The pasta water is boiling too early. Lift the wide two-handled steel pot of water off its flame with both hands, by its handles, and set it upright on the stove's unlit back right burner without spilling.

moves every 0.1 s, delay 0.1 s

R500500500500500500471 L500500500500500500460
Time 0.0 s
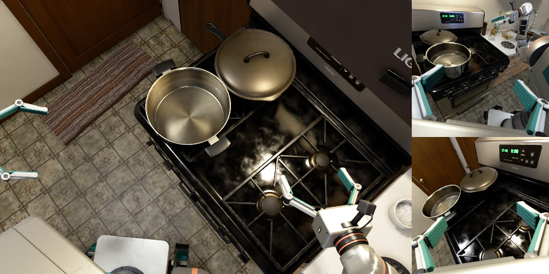C571 R568705296480546587598513515144e578754209 L408691311592539501500502400144e304736302

R495502502499499499500 L504503509497499500460
R488504504498497498500 L509506523493497500460
R478507508497494497500 L516511540488495499500
R470510511496492496500 L521514553484493499460
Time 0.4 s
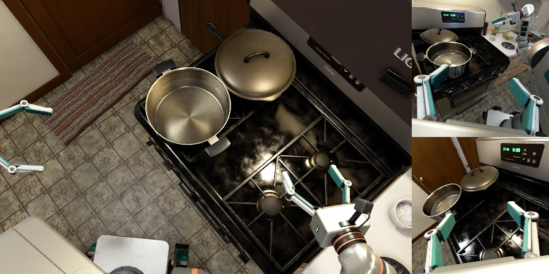C571 R566706296479547586598513517115e578754209 L409691315592539501501499400116e305737303

R465512513495491495500 L524517560482491499460
R462513514495490495500 L525518564481490499475e527505514
R460514514494489495500 L526519565481490499500
R460516514494489495500 L526521565481490499500
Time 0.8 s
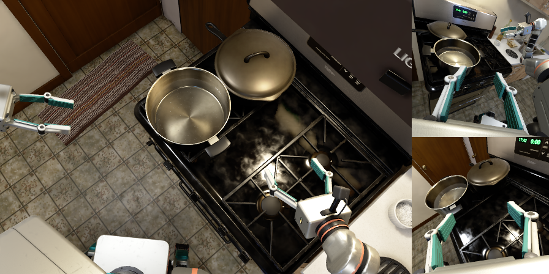C571 R555709300474553581596508525115e580751210 L417696333592539501509479403064e311738306

R460517514494489495500 L526523565481490499500
R461518514495490495500 L525524564481490499500
R461520513495490495500 L525526563481490499500
R462522513495490495500 L525529563481490499500
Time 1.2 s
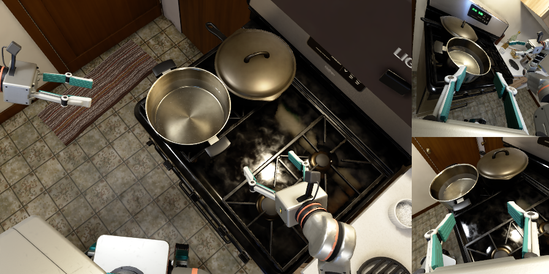C571 R543715305469560574593505535115e582746213 L425703353592538501518459410064e320738310

R463523513495490495500 L525531562481490499500e536500511
R464524513495490495500 L524533561482490499500e538500511
R465525512496490495500 L524535560482490499500
R466525511496491496500e505482509 L523536559483490499500
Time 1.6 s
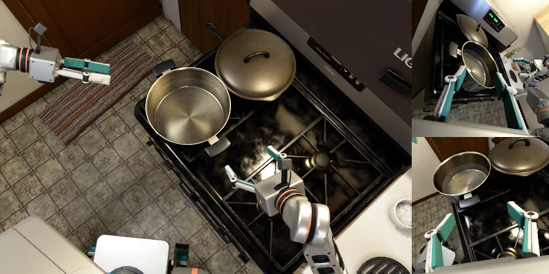C571 R531722309465566567589502545115e584740215 L432713372593538502525442423064e331738314

R470522510496492496500e505482509 L522534555484491499500
R475519509497493497500e504481508 L519530549486492500500
R482513506498495498500 L514522536489494500500
L509513522
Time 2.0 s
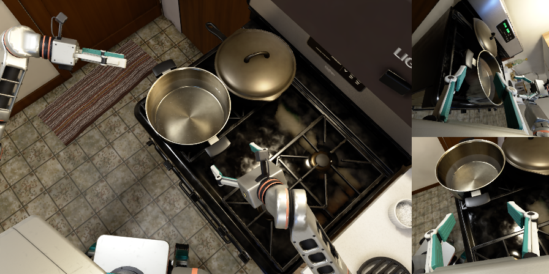C571 R522729313463570561585500552115e586733217 L439723388593537503530429436064e343735317

R495503502 L504506510
R498501501500499500500
hold
L500500500500499500500
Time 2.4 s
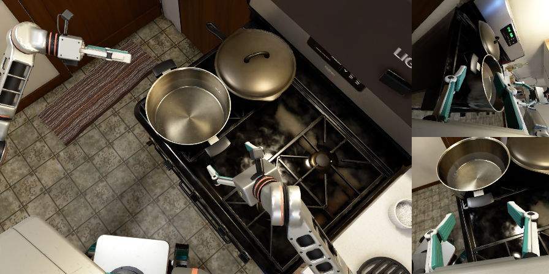C571 R520730313462571560584500554115e587731218 L441725392593537503532427440064e348732318

hold
hold
R500500500 L500501501
R499504502 L502505501496499497500
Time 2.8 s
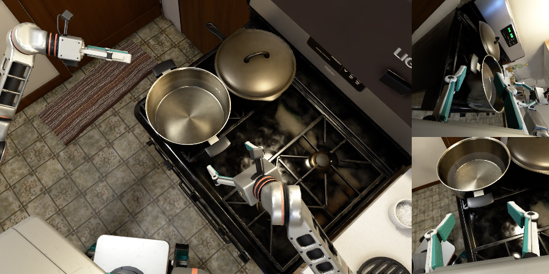C571 R520730313462571560584500554115e587731218 L441725392593537504532427440064e347733318

R497508505 L505509501491498494500
R495514508 L507515501486497491500
R494517510 L509518501483497489500
R493519512 L510521501481497488500
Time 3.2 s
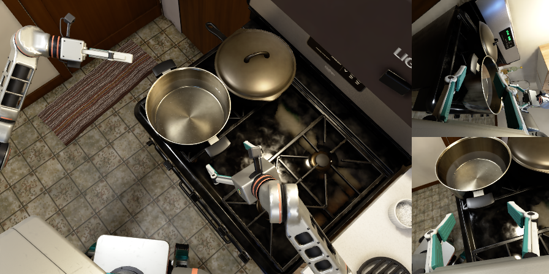C571 R519733315462571559584500554115e587731218 L442728392595532503529420448064e348735318

R492520513 L511521500480496487500
R492520513 L511522501480496487500
R492519513 L511522501480496487500
R493517512 L511521501480496488500
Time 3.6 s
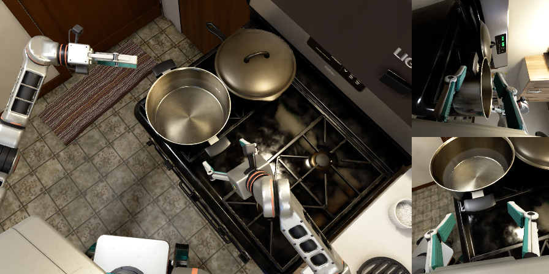C571 R517739319462571559584500554115e587730219 L445735392598520501519407467064e352743316

R493516512 L512521501480496488500
R493514511 L515520501481496488500
R493513511 L518518502483496489500
R493512510 L526515502486497491500
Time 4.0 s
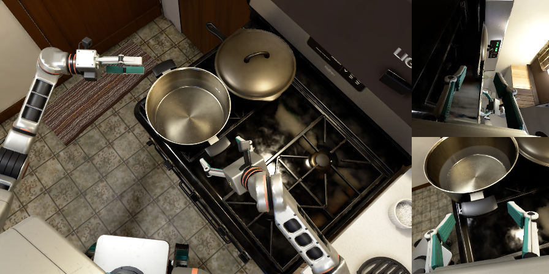C571 R515744322462571559584500554115e587730221 L449741393600507502507401488064e356749313

R493512510 L532511502490498493500
R493511509 L537507501493499496500
R494511509 L538504502497499498500
R495509508 L536502502
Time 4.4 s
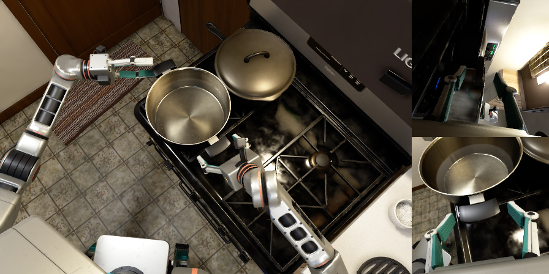C571 R513747325462571559584500554115e586733225 L459744393600500504500400499064e364751312

R496508506 L532501502
R498505505 L523500501
hold
R499501501
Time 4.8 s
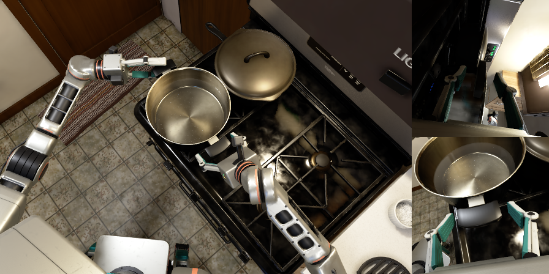C571 R512750327462571559584500554115e585735227 L468745394600500504500400500064e372746312

hold
hold
hold
R500500500500500500460 L500500500500500500460
R500500500500500500460 L500500500500500500460
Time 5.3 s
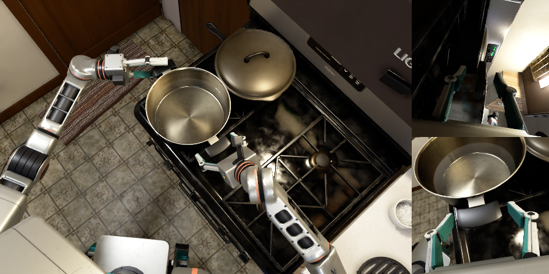C571 R511750327462571560584500554115e585736228 L469745394600500504500400500064e373746312

R500500500500500500460 L500500500500500500460
R500500500500500500460 L500500500500500500460
R500500500500500500460 L500500500500500500475
R501500500500500500460
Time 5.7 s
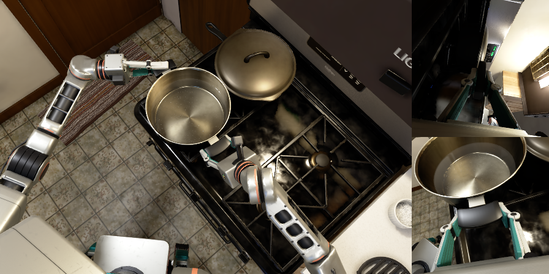C571 R511750327462571559584500554074e585736228 L469745394600500504500400500015e373746312

R500499500500500500490 L500499500
R500495500500500500490 L499495500
R500489500500500500490 L499489500
R499481499 L498481499
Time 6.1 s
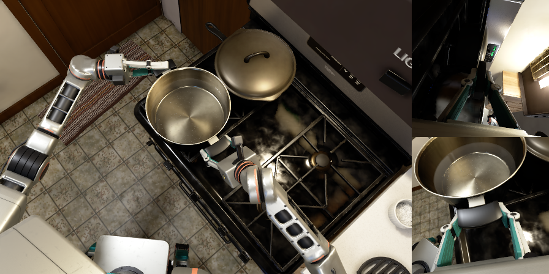C571 R511750327462571559584500554074e585736228 L469745394600500504500400500015e373746312

R498473499 L498473499
R498468498 L497466498
R498468496 L498464496e498496500
R500472493501501501500 L498472495
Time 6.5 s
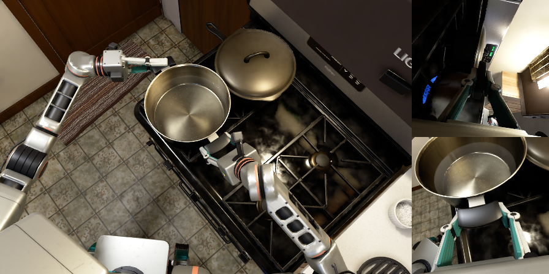C571 R511744328462571559584500554073e585735231 L468739394600501504501400501015e371746313

hold
R501488497
hold
hold
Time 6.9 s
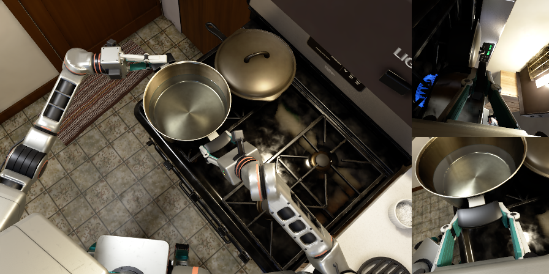C571 R511740327462571559584500554073e585733232 L469735394600501504501400501015e371745313

hold
hold
Le495499501
Le490496503
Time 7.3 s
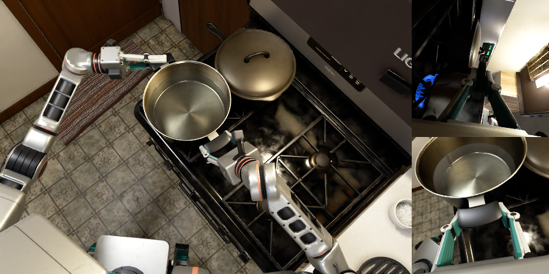C571 R511740327462571559584500555073e585733232 L468735394600501504501400500015e371745313

Le485493505
Le483491506
Le483489506
Le483487507
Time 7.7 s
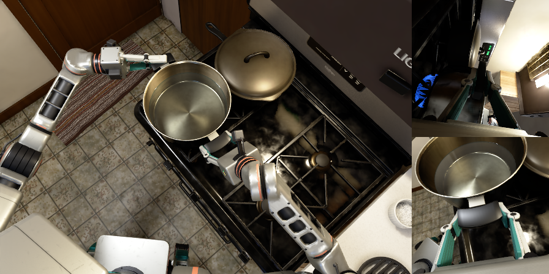C571 R511740327462571559584500555073e585733232 L469735394600500504500400500015e368744314

Le484485506
Le485484506
Le487483506
Le488482506
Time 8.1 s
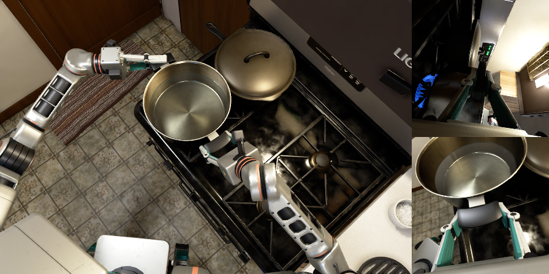C571 R511740327462571559584500555073e585733232 L469735394600500504500400500015e363740316

Le489482506
Le490481506
R501494496 L499494496e490482505
R506494491 L502494491501499500500e486490503
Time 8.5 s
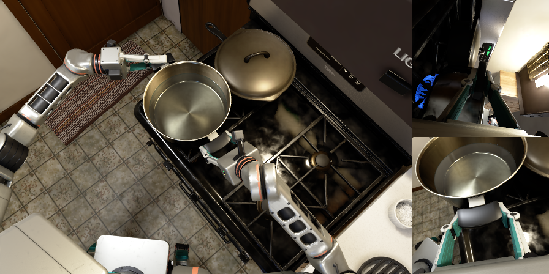C571 R511740327462571559584500555073e585733232 L469736394600500504500400500015e360736318

R513493486500500501500 L507494484501498500500e481498501
R519493480500499501500e506493467 L511494476e478506499
R522492476500498500500e503503468 L514494472500497499500e478509498
R525493474500498500500e497522473 L515495469501497499500e479510497
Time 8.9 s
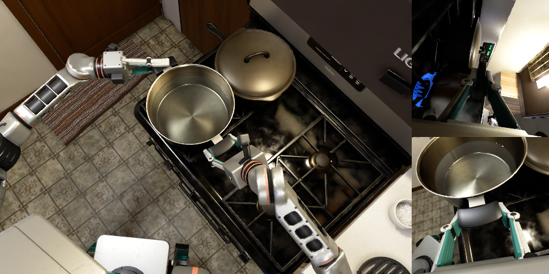C571 R515740324460571558583501556073e586731226 L471735390600501507501400500015e354734318

R531493470501497500500e491537473 L519494463501496499500e480509497
R540494465501496500500 L525494456501495499500e483508497
R548494461500495500500 L531495450501495499500
R552494461500495500500 L534494449501494500500
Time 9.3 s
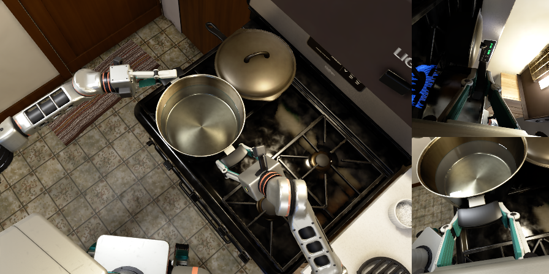C571 R525740315457571556579500561073e584740218 L478736379599500513500400501015e348737317

R554494464500495500500 L536493450501495500500
R555495466500495500500 L537493452501495500500
R558494470500495500500 L539493455501495500500
R560494473500495500500 L542494457501495500500
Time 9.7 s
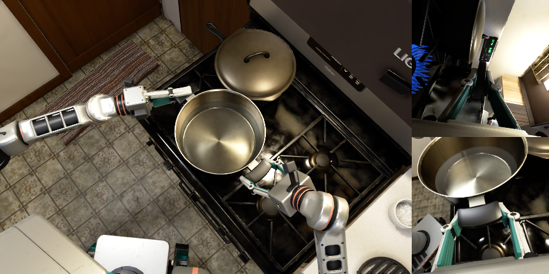C571 R542740305452571552574500568073e581748208 L490736364598500522500400501015e347736318

R562494477500495500500 L543494461501495500500
R563494481500495500500 L545494464501494500500
R564494486500494500500 L547494469501494500500
R566493491500494500500 L548493473501494500500
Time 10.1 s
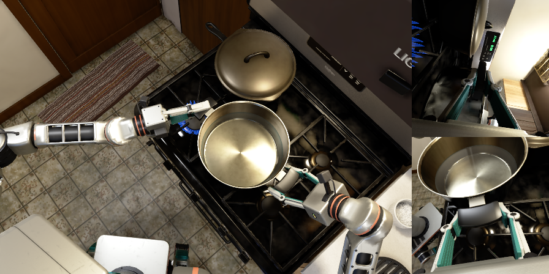C571 R561740298447571547567500574073e581745201 L504736353595501530500400501015e356728320

R566494496500495500500 L550494478501494500500
R566495501500495500500 L550495483501494500500
R563496506500495499500 L548497488502494499500
R560498510500496499500 L546499492502494499500
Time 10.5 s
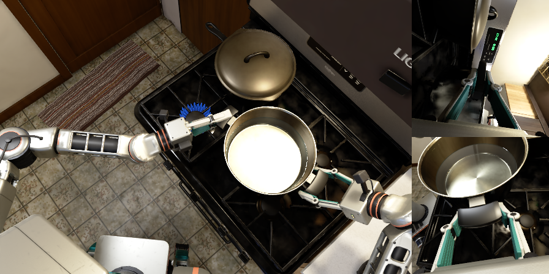C571 R582741298442570542559501581073e585734202 L520736346592501539501400501015e373724318

R553500512500497499500 L541502496501494499500
R546502513500498500500 L536504498501495499500
R535506510500499500500 L526508499
R524509507 L517511499501498499500e523513487
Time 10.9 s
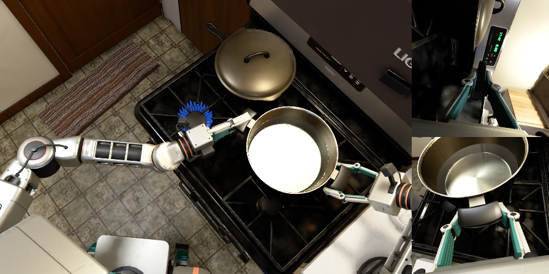C571 R599744302440570537553500585073e588718210 L533739345589501545501400501015e389727313

R513510503 L508513499e513513491
R505509501 L502512498e506512494
R502504499500503500500 L500507497e502508497
Le500505499
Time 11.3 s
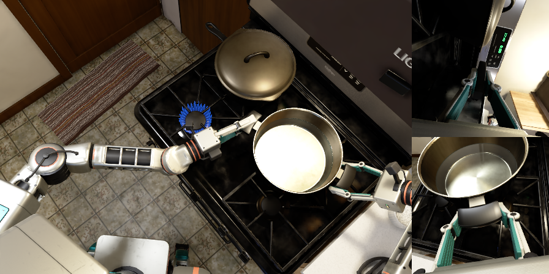C571 R604749303439571536552500586073e589712215 L537744346588500547500400501015e395731309

L498499497
hold
hold
L498501497501501500540
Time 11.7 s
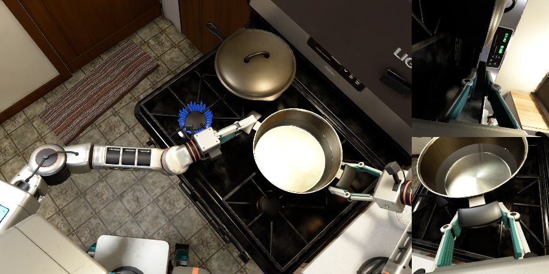C571 R603749303439571536552501586073e589712215 L537745346588501547500400501015e395732309

L498501497501501500540
L498501497501501500540
L498501497501501500540
L498501497501501500540
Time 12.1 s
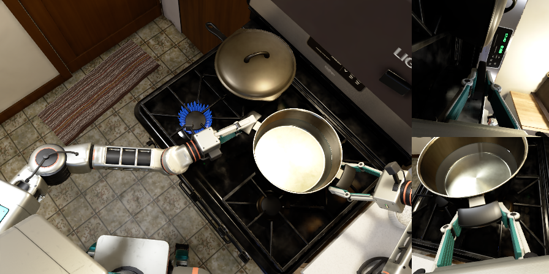C571 R603749303439571536552501586073e589712215 L537745346588501547500400501015e395732309

L498501497501501500540
L498502498501500500540
L499503501501500500527
hold
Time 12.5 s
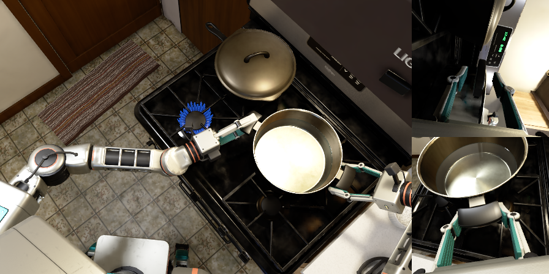C571 R603749303440571537552501585073e589712215 L537745345589500546500400500061e395732309

hold
L497500499
R504497501501504500500 L486500493
R508497500501507500500 L472499485
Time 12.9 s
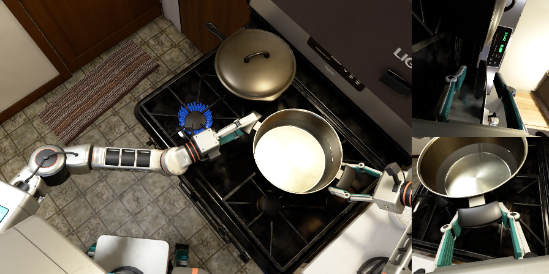C571 R603749303440571537552501585073e589712215 L536745345589500546500400500063e395733308

R516497498501511500500 L457497475e457500518
R527497495500516499500 L448494466e450499519
R540497492500519500500 L448487458e451496517
R548497491500521500500 L450481452e457495514
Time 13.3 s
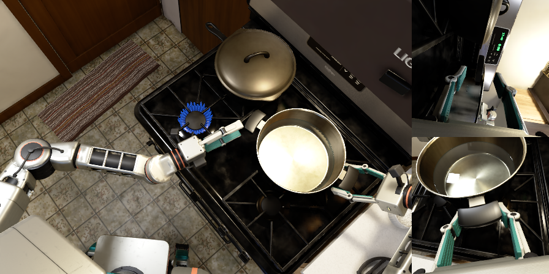C571 R607749302442571540557500582074e589713214 L524744337589500547500400500063e384733313

R551497490500520500500 L453475449e464495510
R548497490500518500500 L455473448e469495508
R542497491500515500500 L459475451e474496506
R532499493500512500500 L464478457
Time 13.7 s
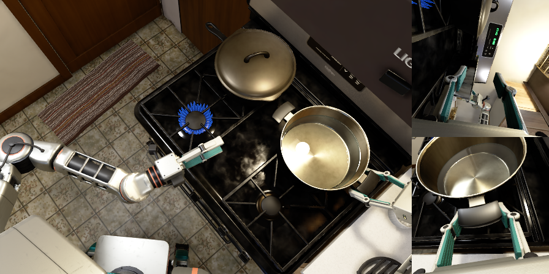C571 R621749299449570550570500571073e589713214 L509737322589500546500400500063e372732317

R522499496500509500500 L475485471
hold
hold
hold
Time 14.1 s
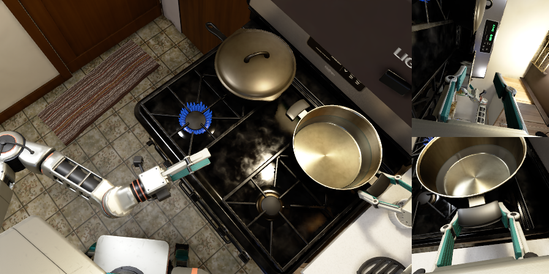C571 R627749298452570553574500567073e589711215 L501733313589500546500400500063e366731318

hold
L500499499
R505502500499504499540
R505502500499504499540
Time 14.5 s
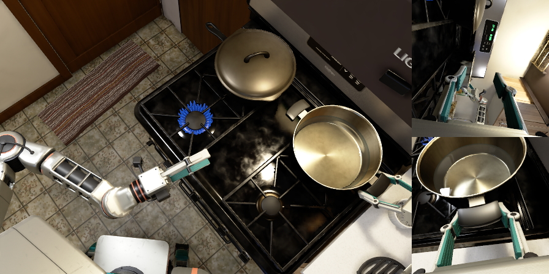C571 R627749298452570553574500567073e589711216 L501733313589500546500400500063e366731318

R505502500499504499540
R503502500500503500534
hold
hold
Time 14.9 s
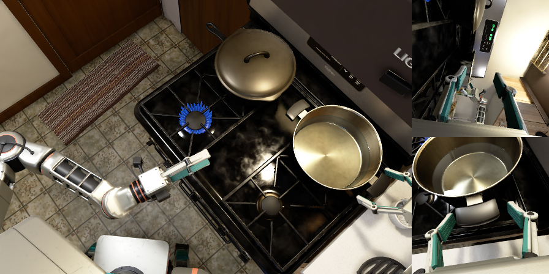C571 R628750298454571554576500565115e589712215 L501733313589500546500400500063e366731318

R500498500
R499488498
R497476496
R493463490
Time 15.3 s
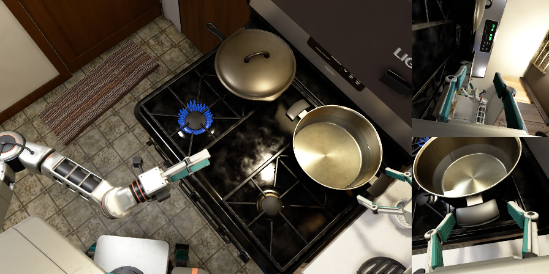C571 R628748297454571554576500565115e589712215 L501733313589500546500400500063e366731318

R488455483
R482456474
R478461466
R477468463
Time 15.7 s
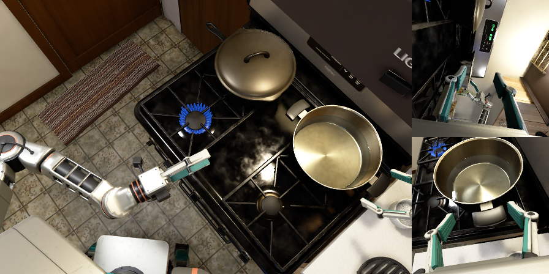C571 R624735292455571554576499564115e588715212 L501733313589500546500400500063e366731318

R480475466
R486483476
R492491487
hold
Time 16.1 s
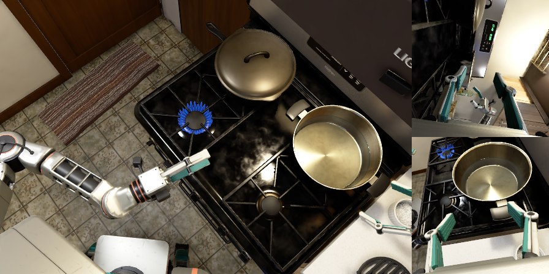C571 R618727282455571555577499564115e587723206 L501732313589500546500400500063e366731318

hold
hold
hold
hold
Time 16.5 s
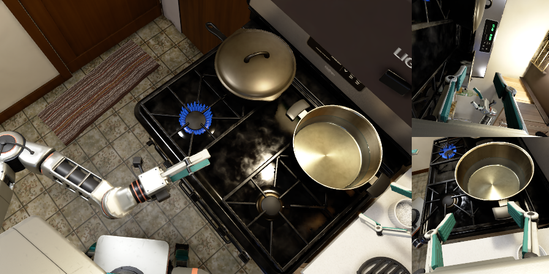C571 R618727282455571554577500564115e587723205 L501733313589500546500400500063e366731318

hold
R499500501
hold
hold
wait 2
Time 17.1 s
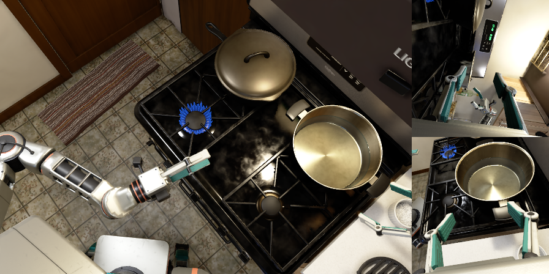C571 R617727282454571554576500565115e587723205 L501733313589500546500400500063e366731318

hold
hold
hold
hold
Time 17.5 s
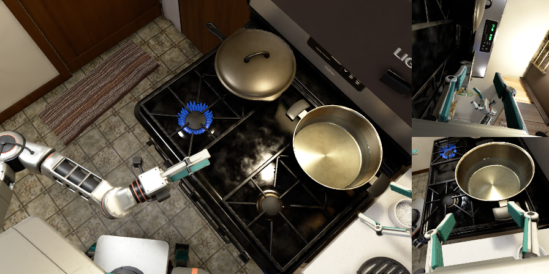C571 R617727282454571554576500565115e587723205 L501733313589500546500400500063e366731318

hold
hold
hold
hold
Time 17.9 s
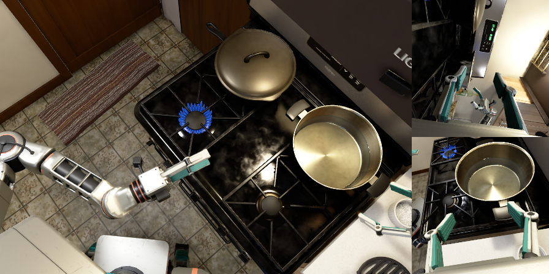C571 R617727282454571554576500565115e587723205 L501733313589500546500400500063e366731318

done
